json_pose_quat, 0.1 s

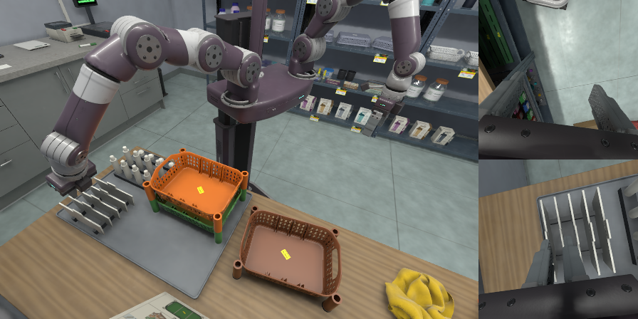R -28 -740 171, -43 -18 -89, -36 93 -1, 18. L 424 158 253, 0 0 -100, 0 100 0, 94. Base. Camera 567 -671 680, -52 51 -68, 67 74 5
{"right": {"position": [-0.028, -0.740, 0.171], "rotation": [0.232, 0.178, -0.955, 0.050], "gripper": 0.018}, "left": {"position": [0.424, 0.158, 0.253], "rotation": [0.001, 0.000, -1.000, -0.001], "gripper": 0.094}, "base": [0.000, 0.000, 0.000]}

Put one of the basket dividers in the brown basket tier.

{"right": {"position": [-0.060, -0.773, 0.145], "rotation": [0.252, 0.173, -0.951, 0.050]}}
